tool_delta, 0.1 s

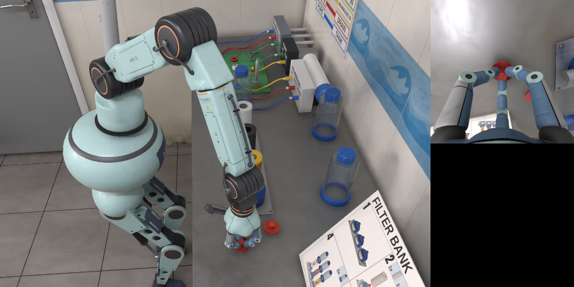R 42 901 573, 0 100 1, 74 0 67, 12, tips 0 -14 146, 13 7 146, -12 7 146. Base. Camera 931, -2 68 74, 100 3 0

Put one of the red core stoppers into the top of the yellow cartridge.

R500500497500500500488t500516492i480489487m520489487 B500500500
